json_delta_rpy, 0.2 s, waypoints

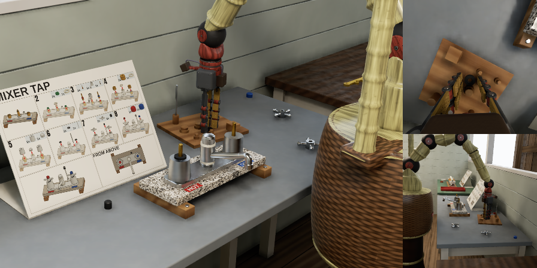R 638 76 33, -1 -1 -100, -50 87 0, 39. Base. Camera -809 1242 810, 72 -57 -40, -60 -80 4

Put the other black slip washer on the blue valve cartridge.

{"arm": {"position": {"x": 0.1, "y": -0.6, "z": -1.2}, "rotation": {"roll": 0.5, "pitch": -0.4, "yaw": 0.3}, "grip": 0.22}, "base": {"forward": 0.1, "left": -0.2, "turn_left": 0.0}}
